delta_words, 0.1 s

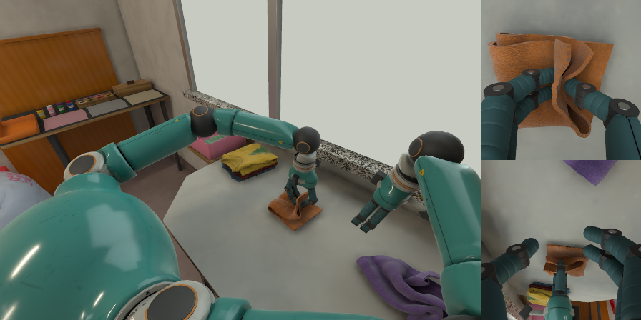R 275 464 414, -16 94 29, -70 10 -71, 49, tips 0 -33 145, 12 32 146, -12 33 146. L 149 556 564, 1 100 7, 65 5 -76, 6, tips 0 12 144, 12 -11 145, -12 -13 146. Base. Camera 598, -4 56 83, 100 8 0

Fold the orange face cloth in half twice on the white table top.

R right 0 open 1i500500500m500500500 L right 1 up 2 near 5 close 6t500497499i500502500m500505499 B500500500
